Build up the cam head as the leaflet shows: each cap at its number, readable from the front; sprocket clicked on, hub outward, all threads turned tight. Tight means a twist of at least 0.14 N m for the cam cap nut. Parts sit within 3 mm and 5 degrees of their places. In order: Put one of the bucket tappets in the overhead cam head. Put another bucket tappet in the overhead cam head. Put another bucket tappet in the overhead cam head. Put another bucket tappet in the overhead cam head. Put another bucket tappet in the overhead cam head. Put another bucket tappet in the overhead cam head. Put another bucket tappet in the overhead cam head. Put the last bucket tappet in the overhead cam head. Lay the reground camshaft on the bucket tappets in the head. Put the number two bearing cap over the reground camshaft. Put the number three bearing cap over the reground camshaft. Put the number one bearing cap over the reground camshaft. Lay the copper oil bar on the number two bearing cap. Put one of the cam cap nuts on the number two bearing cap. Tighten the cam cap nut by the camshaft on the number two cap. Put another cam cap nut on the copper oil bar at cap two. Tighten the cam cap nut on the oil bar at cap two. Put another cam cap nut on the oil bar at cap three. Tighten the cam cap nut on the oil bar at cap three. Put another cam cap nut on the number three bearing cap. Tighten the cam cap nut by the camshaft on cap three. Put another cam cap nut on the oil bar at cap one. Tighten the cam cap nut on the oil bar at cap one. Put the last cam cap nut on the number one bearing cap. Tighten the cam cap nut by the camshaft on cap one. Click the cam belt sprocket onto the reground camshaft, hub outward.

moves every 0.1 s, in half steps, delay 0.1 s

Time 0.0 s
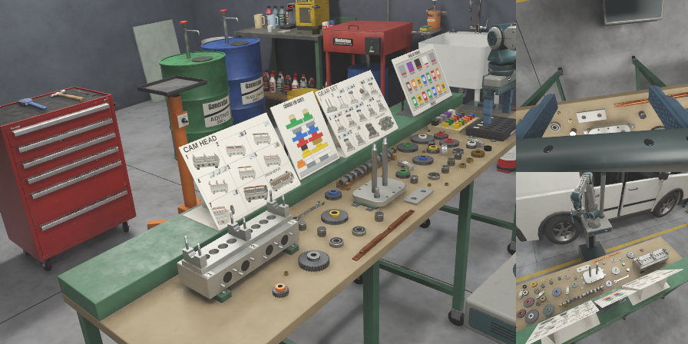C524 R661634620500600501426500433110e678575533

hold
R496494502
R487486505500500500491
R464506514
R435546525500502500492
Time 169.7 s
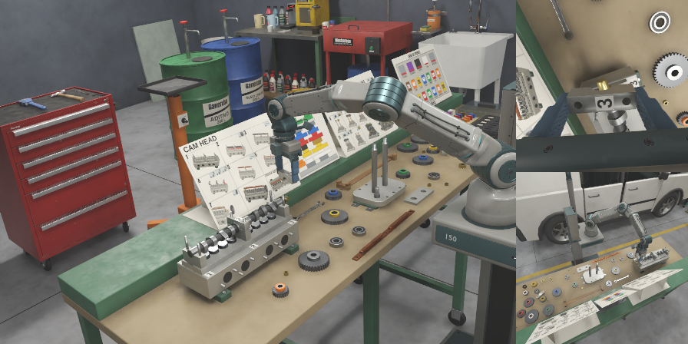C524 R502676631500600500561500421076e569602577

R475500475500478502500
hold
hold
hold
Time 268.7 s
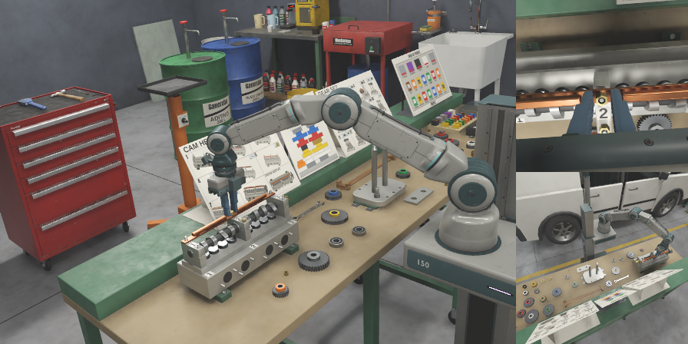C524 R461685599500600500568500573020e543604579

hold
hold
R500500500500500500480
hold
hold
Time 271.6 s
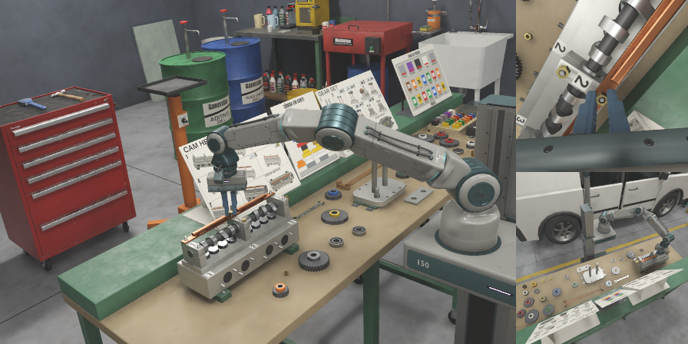C524 R461685599500600500404500529012e536610556

R498500496500620500500e490518477
R498500496500608500500
R498500496500586500500
R498500496500554500510
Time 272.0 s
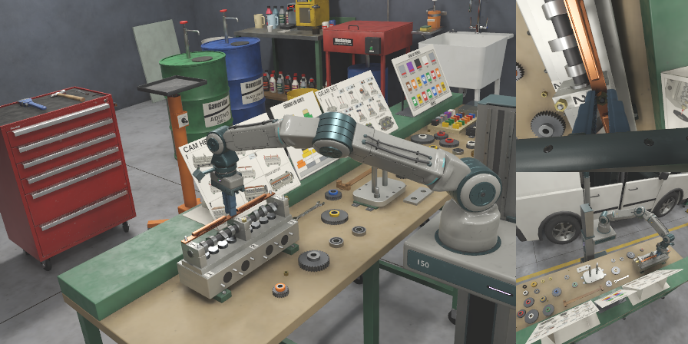C524 R461685599500600500455500589012e534613553

R498500496500524500508
hold
R502500500
R502500500500486500500
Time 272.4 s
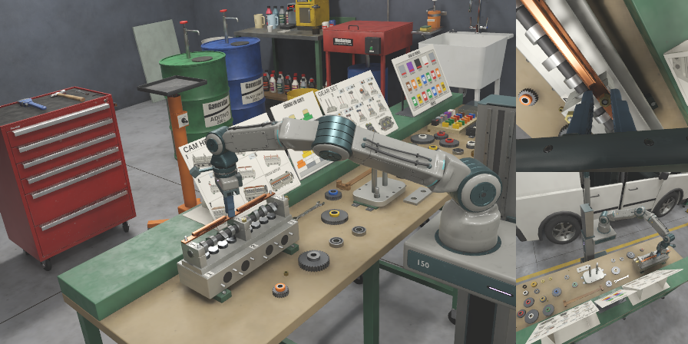C524 R461685598500600500470500596020e534613552

R502500500500464500500
R502500502500434500500
R500500502500404500500
R500498502500386500500
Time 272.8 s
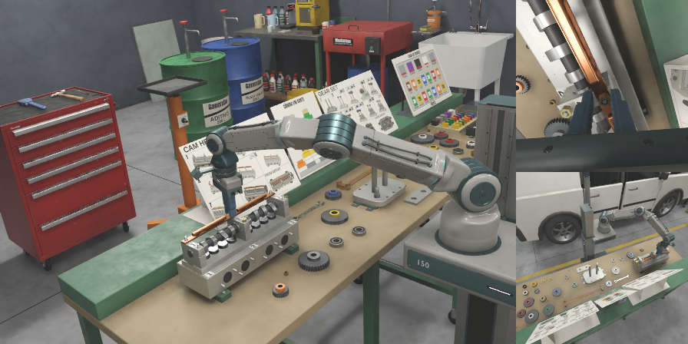C524 R461685599500600500440500580020e535612554

R500498502498380500500
R500498500498378500500
R502500500500378500500
R502500500500380502500e507486513
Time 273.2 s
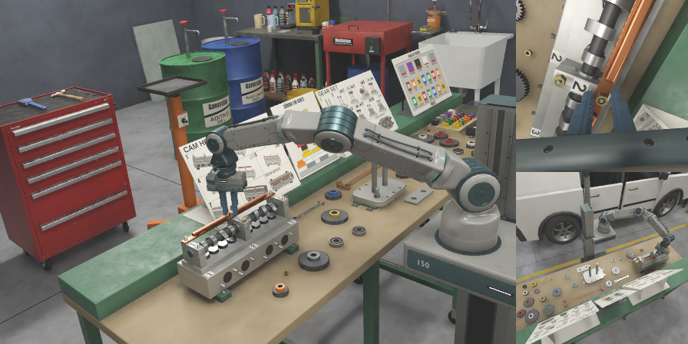C524 R461685599500600500400500506020e537609558

R500500500500380500500
R500500500500380500500
R500500500500378500500
R502498500498378500500
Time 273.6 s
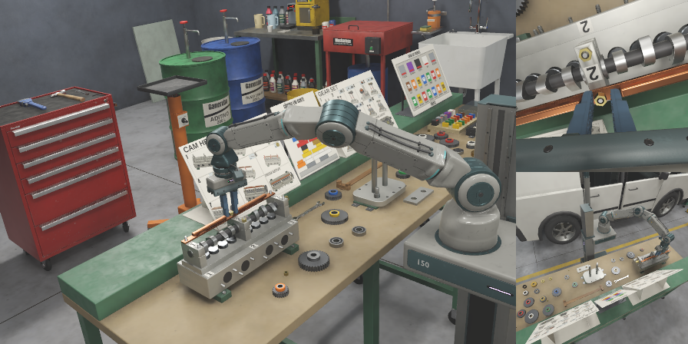C524 R461685599500600500430500428020e538606562

R500498500498380500500
R500500502500380500500
R500500502500378500500
R502500500500378500500
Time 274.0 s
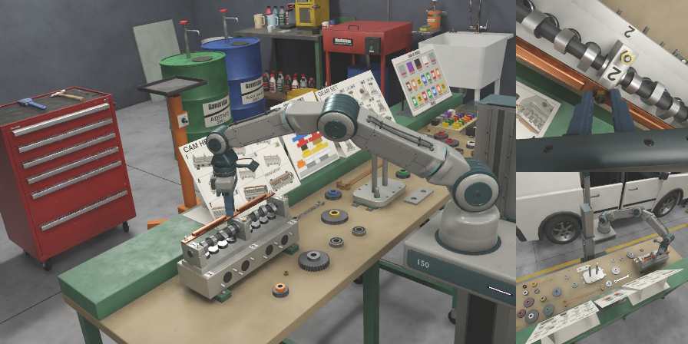C524 R461685599500600500511500401020e540605567

R500500500500380500500
R500500500500380500500
R500500500500380500500
R502500500498380500500
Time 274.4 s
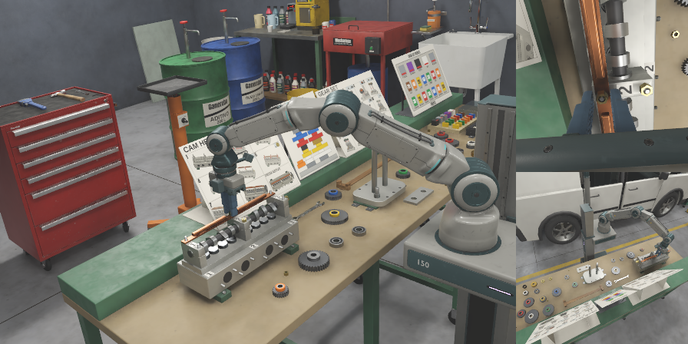C524 R461685599500600500583500444020e541604572

R502500500498378500500
R500500502500378500500
R500500500500380500500
R500500500498392500500e504500515
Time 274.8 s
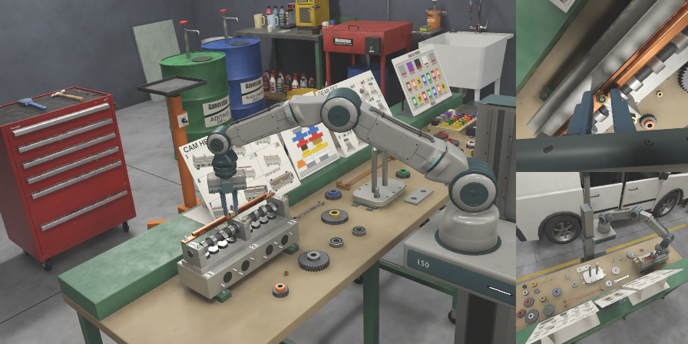C524 R461685599500600500596500528020e543603577

R500500502498416500500
R500500500500446500500
R502500500500476500500
R502500500
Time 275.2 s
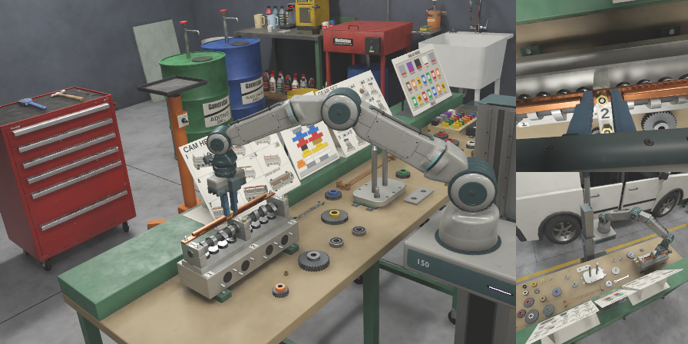C524 R461685599500600500568500573020e543603579

hold
hold
R500500500500500500480
hold
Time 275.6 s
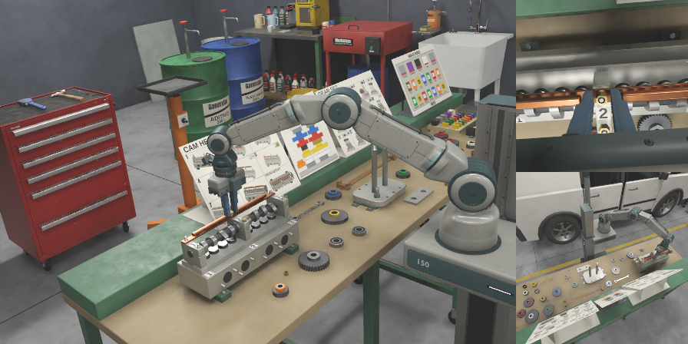C524 R461685599500600500568500573018e543604579

hold
hold
R500500500500514500500
R500500500500536500500
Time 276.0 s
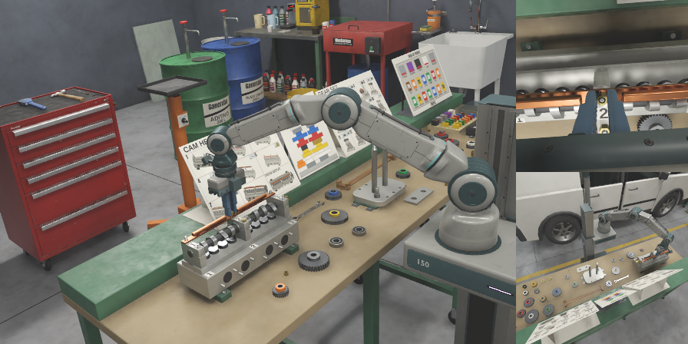C524 R461685599500600500569500573012e543604579

R500500498500566500500
R500500498502596500500
R500500498502614500500
R500500498502620500500
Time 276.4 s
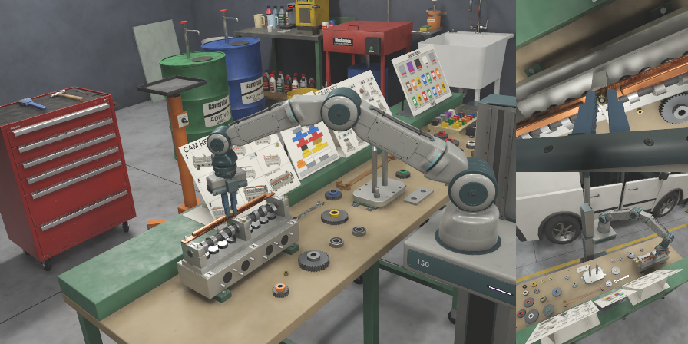C524 R461685599500600500596500527012e542603575

R500500498500620500500
R500500498500620500500
R500498498500620500500
R498498498500622500500
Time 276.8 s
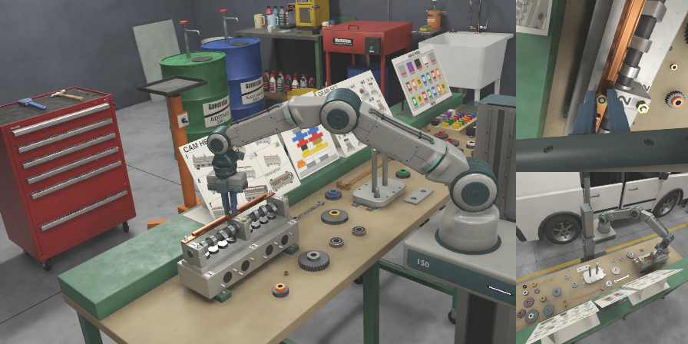C524 R461685599500600500583500444012e541603571

R498498498500622500500
R498498498500620498500
R498498498500620498500
R498498498500620500500
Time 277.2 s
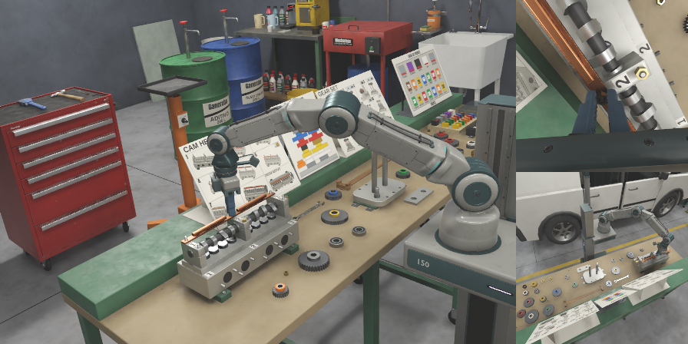C524 R461686599500600500510500401012e539605566

R498498498502622500500
R498498498502622500500e491512471
R498498498502620500500
R498498496500620500500
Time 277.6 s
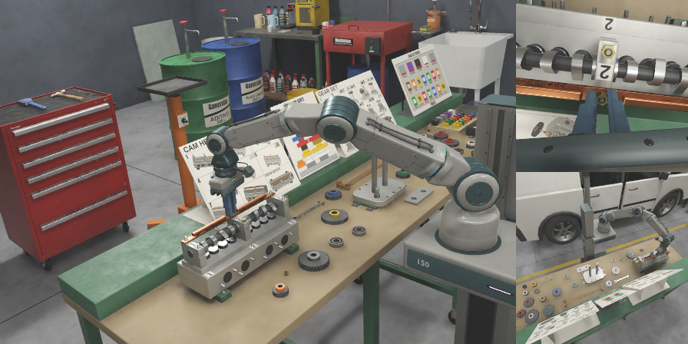C524 R461686599500600500430500429012e538607561

R498498496500620500500
R498500496500620500500
R498500496500622500500
R498498496500622500500
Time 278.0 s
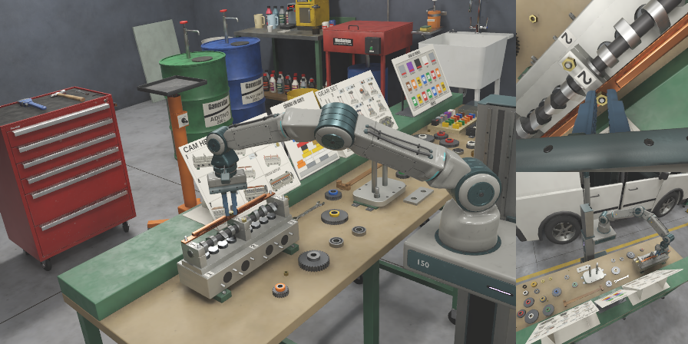C524 R461686599500600500400500507012e536609557

R498498496500620500500
R498500496500620500500e490518477
R498500496500608500500
R498500496500584500500
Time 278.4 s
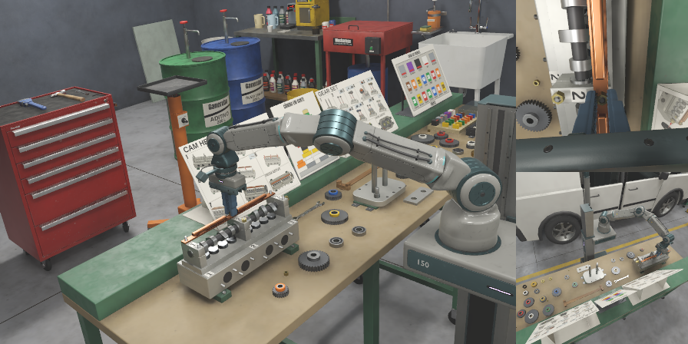C524 R461686599500600500441500581012e535613553

R499500494500554500510
R499500494500524500508
R498500496500506500500
hold
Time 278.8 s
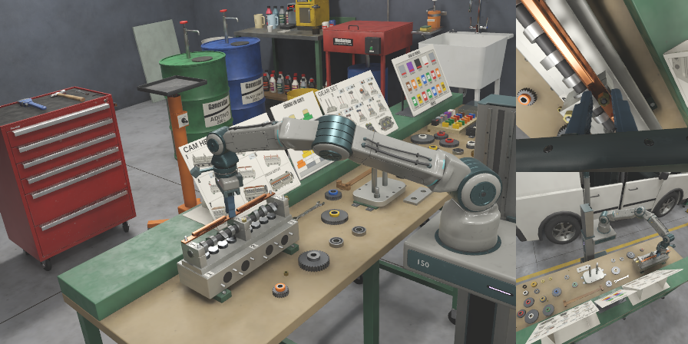C524 R461686598500600500470500596020e534613552

R502500500500486500500
R502500500500464500500
R502498502500434500500
R500498502500404500500
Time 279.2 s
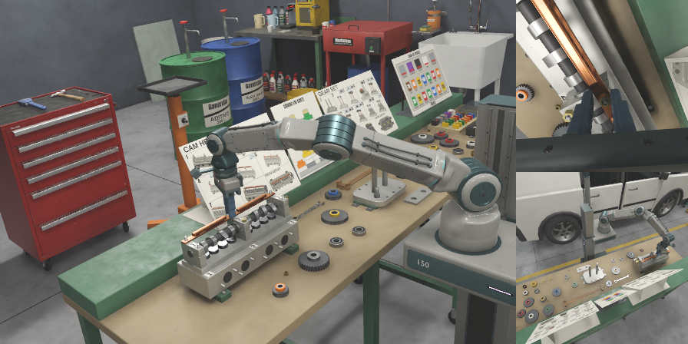C524 R461686599500600500455500589020e535612553

R500498502500386500500
R500500500500380500500
R500500500500378500500
R500500500500378500500
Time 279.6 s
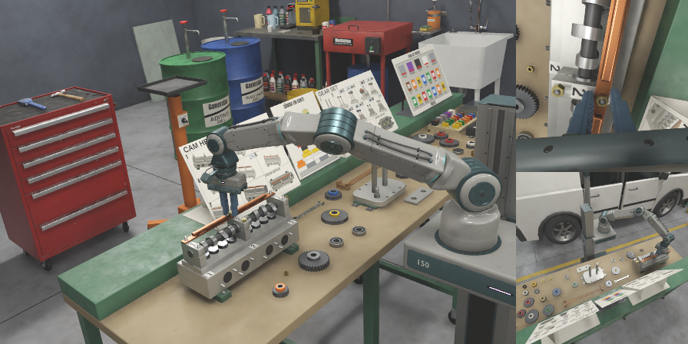C524 R461686599500600500404500528020e536609557

R500500500498380500500e506492517
R502498500498380500500
R502500500500378500500
R500500500500378500500
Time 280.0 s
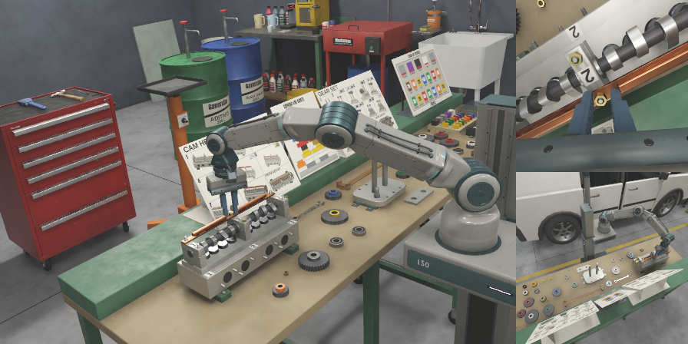C524 R461686599500600500417500445020e538607561

R500500500500380500500
R500498502500380500500
R502498500500380500500
R500500500500378500500
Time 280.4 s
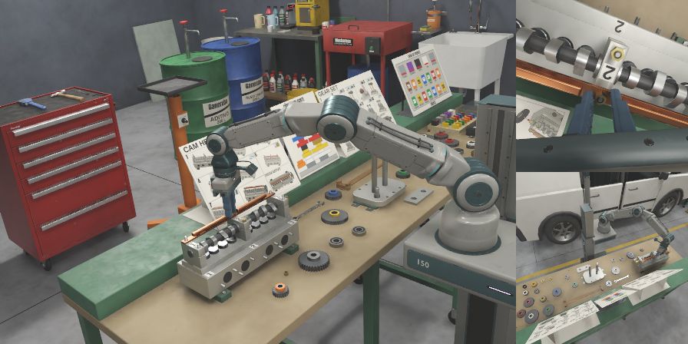C524 R461686599500600500489500401020e539605566

R500500500500378500500
R500500502500380500500
R502500502498380500500
R502500500498380500500
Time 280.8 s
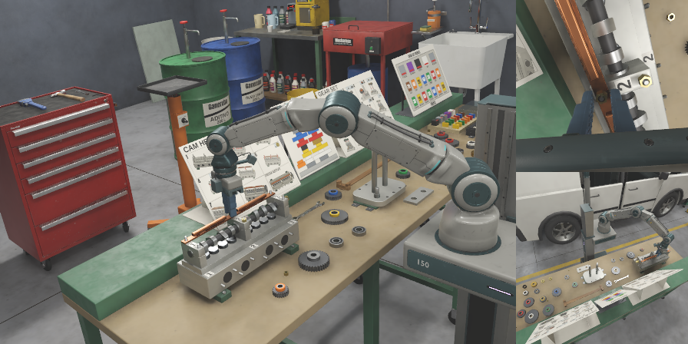C524 R461686599500600500569500427020e541604571

R500500500500378500500
R500500500500378500500
R500500500500380500500
R500500500500380500500
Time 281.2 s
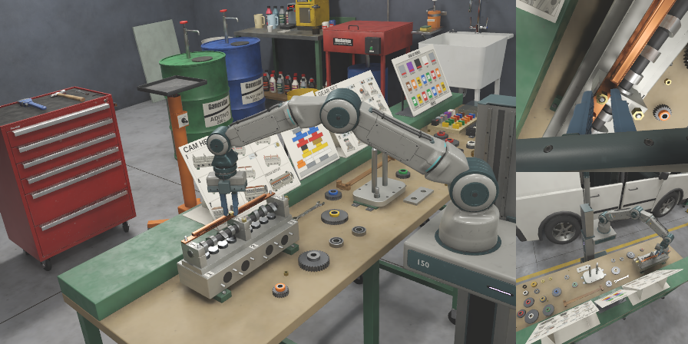C524 R461686599500600500600500507020e543604576

R500500500500392500500
R500500500498416500500e503502510
R500500500498446500500
R502500500500476500500
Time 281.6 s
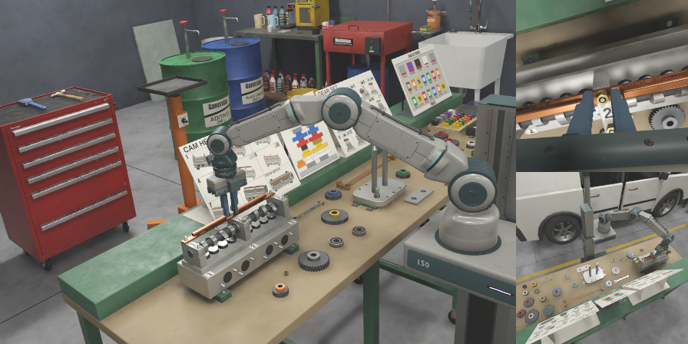C524 R461686599500600500572500569020e543604579

hold
R500500500500500500500
hold
R500500500
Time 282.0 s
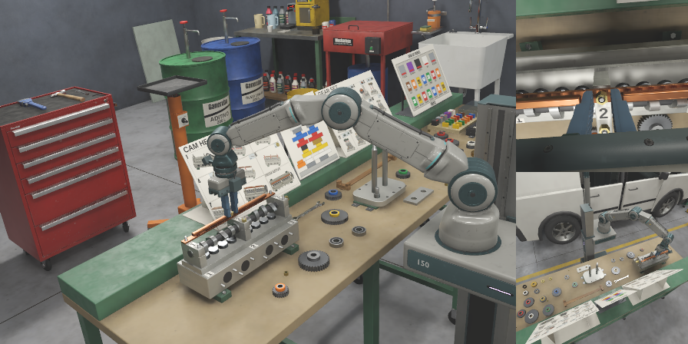C524 R461686599500600500568500573020e543604579

R502500500500500500480
hold
hold
hold
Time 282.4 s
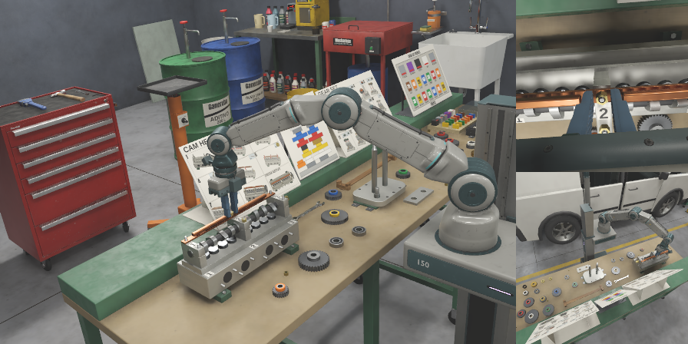C524 R461686599500600500568500573015e543604579

hold
hold
R500498500500514500500
R500498500500536500500
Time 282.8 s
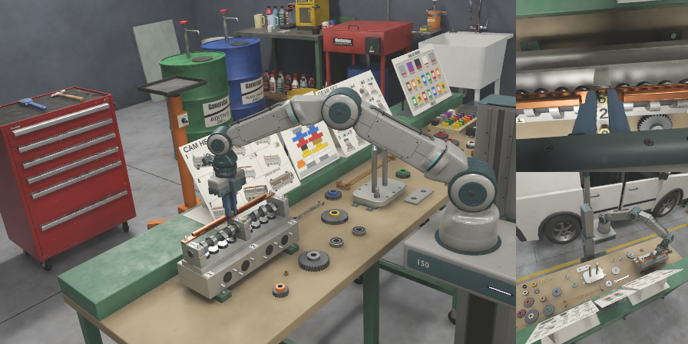C524 R461686599500600500570500571012e543604579

R500498500500566500500
R500498500502596500500
R500498500502614500500
R500498500502620500500
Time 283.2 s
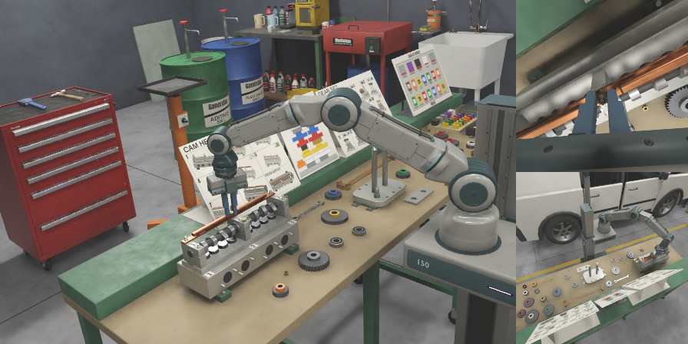C524 R461686599500600500599500516012e542603575

R500498500500620500500
R500498498500622500500
R500498498500622500500
R500498498500620500500
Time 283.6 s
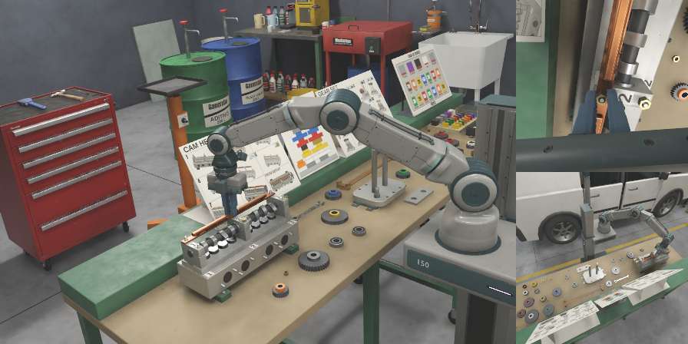C524 R461686599500600500576500435012e541604570

R500498498500620498500
R500498498500622498500
R500498498500622500500
R500498498502620500500
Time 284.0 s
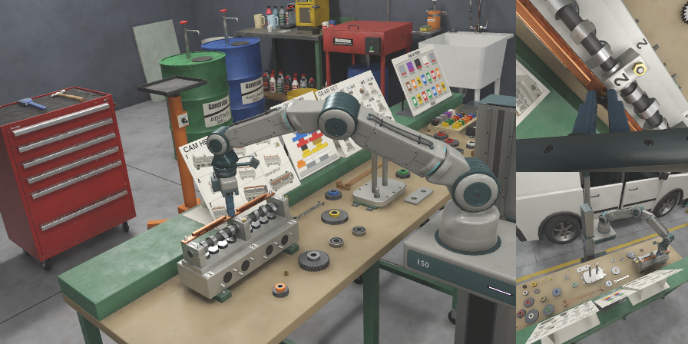C524 R461686599500600500499500400012e540605566

R500498498500620500500
R500498498500620500500e489512473
R498498496500622500500
R498498496500622500500
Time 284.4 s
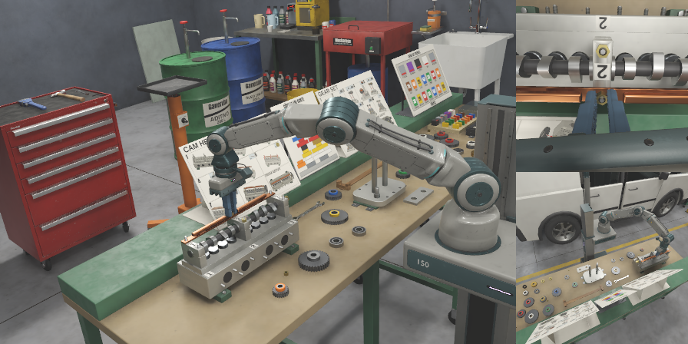C524 R461686599500600500423500437012e538607561

R498498496500620500500
R498498496500620500500
R498498496500608500500
R498498496500584500500
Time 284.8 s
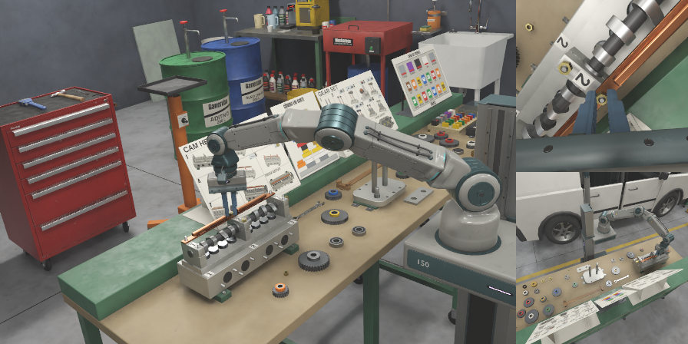C524 R461686599500600500401500516012e536609557

R498498496500566500500
R498498496500556500500
R498498496500554500500
R499498494500552500500
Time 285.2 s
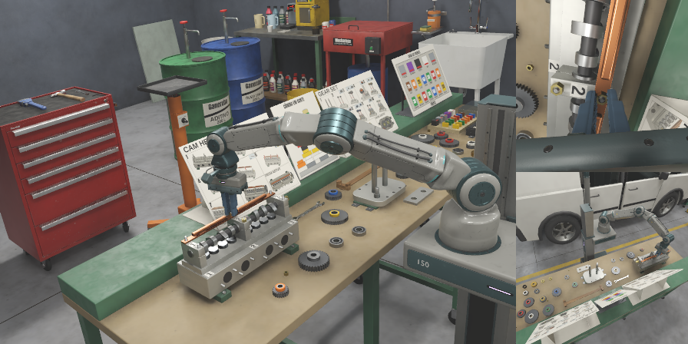C524 R461686599500600500417500556012e535611555

R499498494500552500500
R499498494500552500500
R499498494498542502500
R499498494498522502500
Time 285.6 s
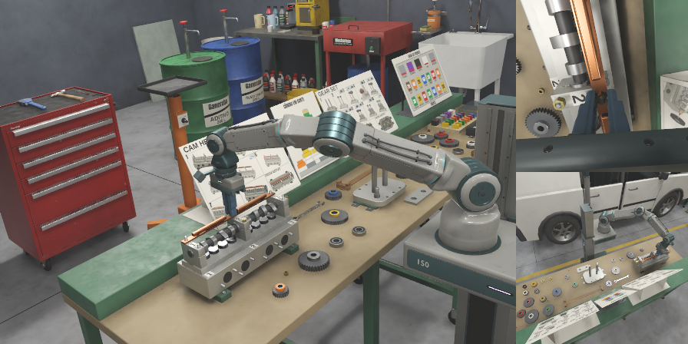C524 R461686599500600500441500581012e535612554

hold
R500500498500498500500
hold
hold
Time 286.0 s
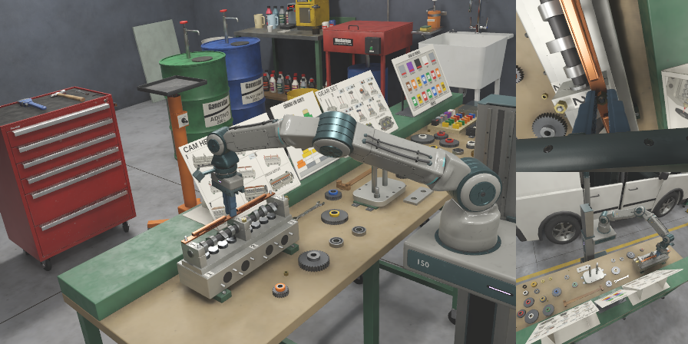C524 R461686599500600501443499582012e535612554

R500500498
hold
R500500498500500500510
hold
R500500498498500500500
R502500502
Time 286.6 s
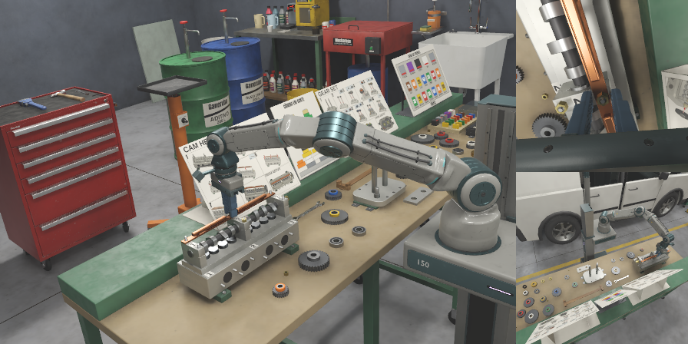C524 R461686599500600501443499582022e535612554

hold
hold
hold
hold
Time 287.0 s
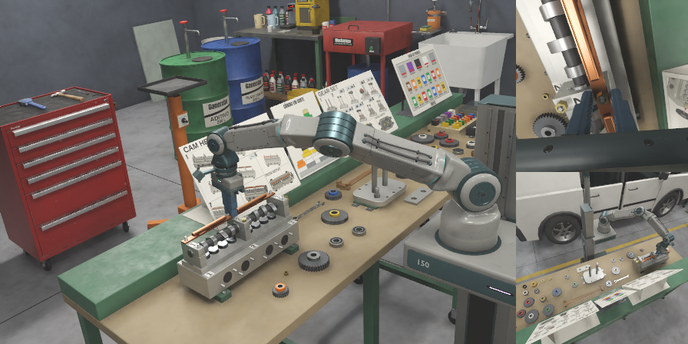C524 R461686599500600500443500582022e535612554

hold
R507476507500498500500
R518458520500494500500
R546462557500488500500
R573486590500482500503
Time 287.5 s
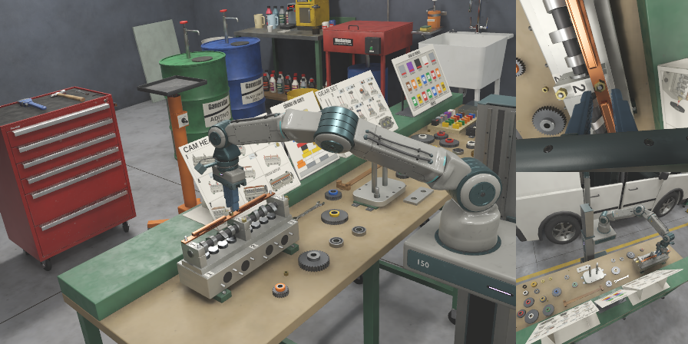C524 R465680604500600500440500580022e537607556

R589498610500480500500
R590500612500480500500
R591500610500478500500
R587502610500478500500
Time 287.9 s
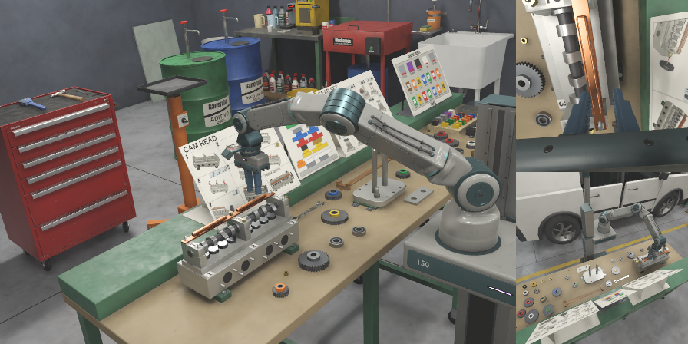C524 R484680628500600500428500570025e543600566

R583512604500480498500
R577532593500482498500e508506553
R555568568500486500500
R534600542500492500500
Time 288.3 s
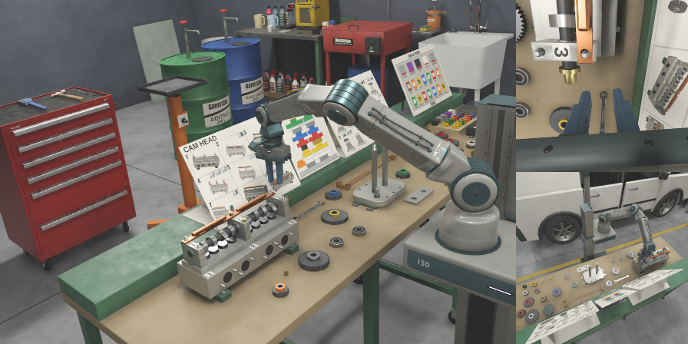C524 R499687647500600499420500560025e545600578

R516604520
R507584509502498500500
R504546504
R502516500
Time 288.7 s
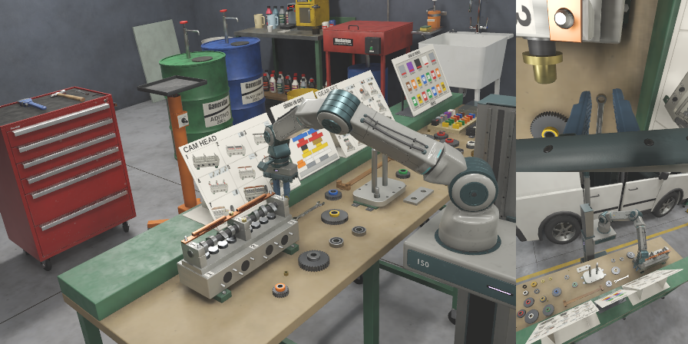C524 R501704650500600500419500558025e542607582

hold
hold
hold
B497500500
B492500500
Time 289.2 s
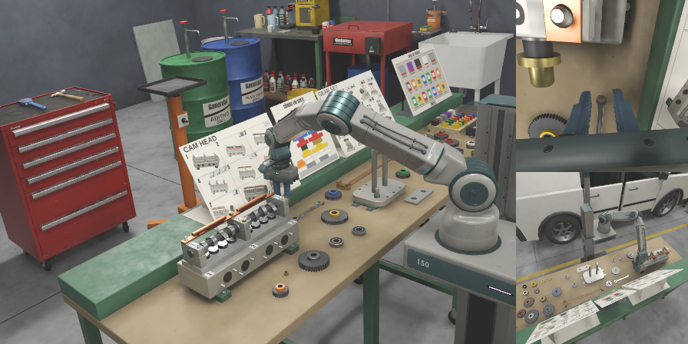C524 R501704650500600500419500558025e542607582

B485500500
B479500500
B473500500
B468500500
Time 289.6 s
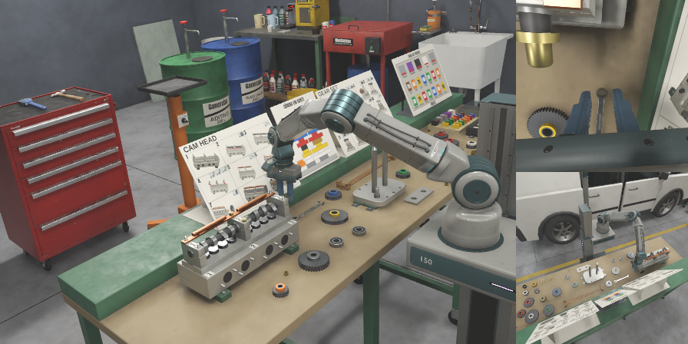C524 R506704654500600500419500558025e548607587

B462500500
B457500500
B452500500
B447500500
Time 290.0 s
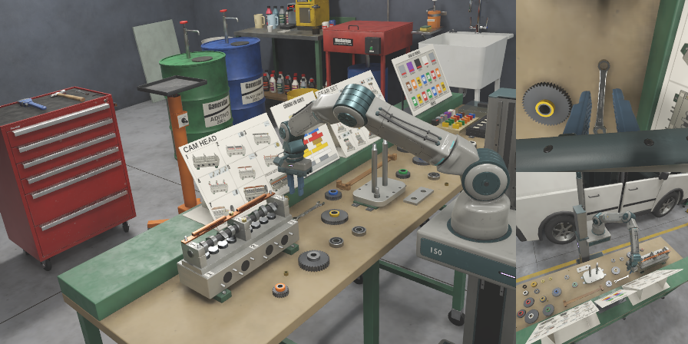C524 R517704666500600500419500558025e560607600

B442500500
B438500500
B435500501
B432500501
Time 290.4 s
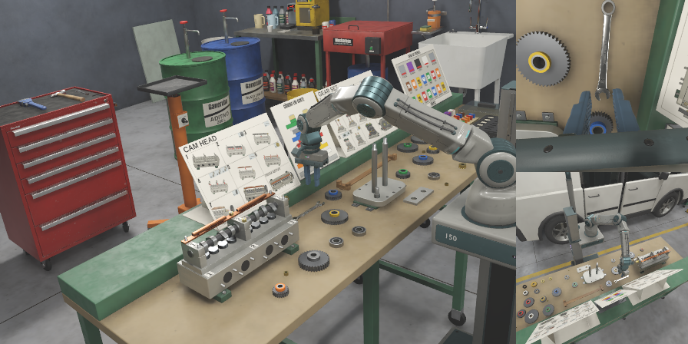C524 R534704684500600500419500558025e577607618

B430500501
B427500500
B425500500
B424500501
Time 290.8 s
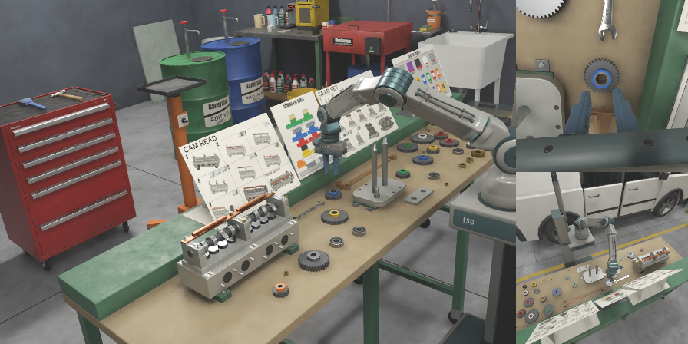C524 R554704705500600500418500558025e598607640

B423500501
B423500501
B423500501
B423500501
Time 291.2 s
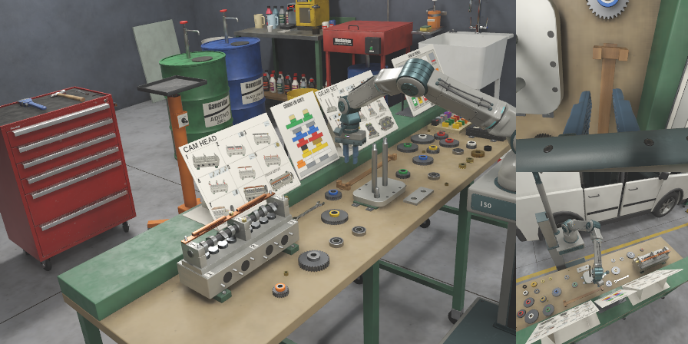C524 R577704728500600500418500558025e620607663

B424500500
B427500500
B429500500
B431500501
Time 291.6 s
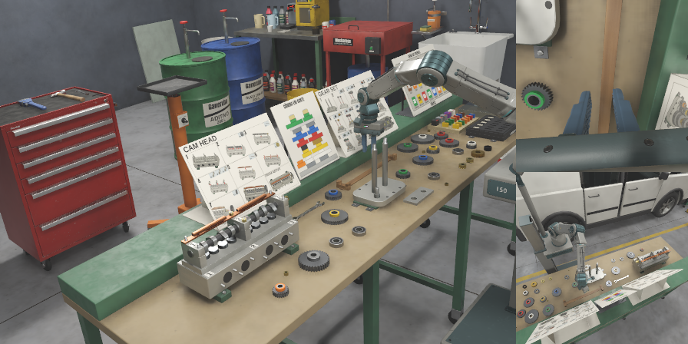C524 R598704750500600500418500558025e641607685

B434500501
B438500501
B442500500
B446500500
